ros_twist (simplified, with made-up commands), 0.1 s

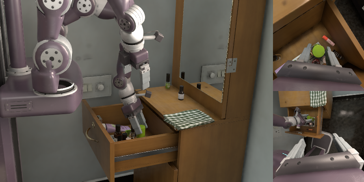R 322 -125 943, 16 36 -92, 39 -88 -28, 94. L 402 108 635, 34 -25 -91, -59 -81 0, 48. Base. Camera 79 -1214 1299, 21 92 -34, 98 -21 2

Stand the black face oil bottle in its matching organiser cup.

right_twist: {linear: {x: 0.000, y: 0.000, z: 0.000}, angular: {x: 0.00, y: 0.00, z: 0.00}}
right_gripper: {position: 0.094}
left_twist: {linear: {x: 0.014, y: 0.009, z: 0.185}, angular: {x: 0.00, y: 0.00, z: 0.00}}
left_gripper: {position: 0.048}
cmd_vel: {linear: {x: 0.000, y: 0.000}, angular: {z: 0.00}}
